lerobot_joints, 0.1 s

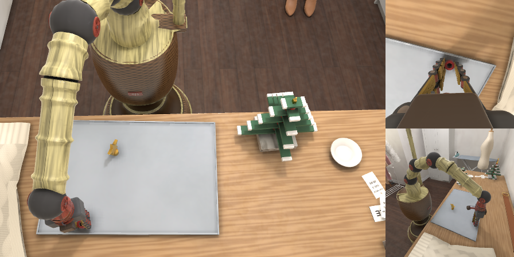R joints 9 40 19 59 0 61 -25, 768 -123 32, 0 0 -100, 26 -97 0, 25. Torso joints 148. Base. Camera 954 174 1080, -43 5 -90, 3 100 4
{"j1.pos": 9.5, "j2.pos": 40.3, "j3.pos": 19.4, "j4.pos": 59.0, "j5.pos": 0.0, "j6.pos": 60.9, "j7.pos": -24.5, "grip.pos": 19, "t1.pos": 147.7, "forward.pos": 0.0, "left.pos": 0.0, "turn_left.pos": 0.0}

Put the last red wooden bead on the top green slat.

{"j1.pos": 9.5, "j2.pos": 39.8, "j3.pos": 19.0, "j4.pos": 59.0, "j5.pos": 0.0, "j6.pos": 61.8, "j7.pos": -24.5, "grip.pos": 1, "t1.pos": 147.7, "forward.pos": 0.0, "left.pos": 0.0, "turn_left.pos": 0.0}
